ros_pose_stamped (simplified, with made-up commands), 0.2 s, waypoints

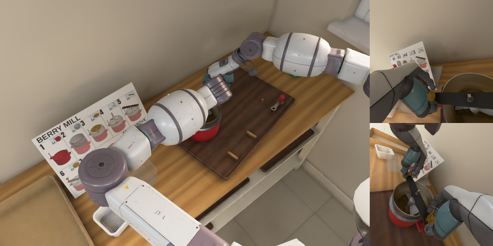R 826 -4 179, 0 -1 -100, 38 92 -1, 31, tips 22 32 153, 33 83 155, 9 84 155. L 725 180 179, 1 -1 -100, -53 -85 0, 31, tips 22 -32 153, 34 -83 154, 9 -84 155. Base. Camera 65 381 1146, 54 -17 -82, -32 -95 -2
right_pose: {position: {x: 0.8258, y: -0.0038, z: 0.1786}, orientation: {x: -0.196, y: -0.981, z: 0.004, w: 0.001}}
right_gripper: {position: 0.0310}
right_thumb: {thumb_x: 0.0216, thumb_y: 0.0324, thumb_z: 0.1534}
right_index: {index_x: 0.0332, index_y: 0.0835, index_z: 0.1548}
right_middle: {middle_x: 0.0094, middle_y: 0.0840, middle_z: 0.1550}
left_pose: {position: {x: 0.7248, y: 0.1804, z: 0.1788}, orientation: {x: 0.961, y: -0.276, z: 0.006, w: 0.003}}
left_gripper: {position: 0.0314}
left_thumb: {thumb_x: 0.0218, thumb_y: -0.0320, thumb_z: 0.1528}
left_index: {index_x: 0.0340, index_y: -0.0834, index_z: 0.1544}
left_middle: {middle_x: 0.0088, middle_y: -0.0841, middle_z: 0.1545}
base: {forward: 0.0000, left: 0.0000, turn_left: 0.000}

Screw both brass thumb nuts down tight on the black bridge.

right_pose: {position: {x: 0.8260, y: -0.0038, z: 0.1791}, orientation: {x: -0.080, y: -0.997, z: 0.001, w: 0.005}}
right_gripper: {position: 0.0307}
right_thumb: {thumb_x: 0.0215, thumb_y: 0.0325, thumb_z: 0.1534}
left_pose: {position: {x: 0.7246, y: 0.1796, z: 0.1798}, orientation: {x: 0.987, y: -0.162, z: 0.001, w: 0.000}}
left_gripper: {position: 0.0301}
left_thumb: {thumb_x: 0.0219, thumb_y: -0.0314, thumb_z: 0.1528}
left_index: {index_x: 0.0340, index_y: -0.0835, index_z: 0.1544}
left_middle: {middle_x: 0.0088, middle_y: -0.0844, middle_z: 0.1545}
base: {forward: -0.0002, left: 0.0004, turn_left: 0.000}
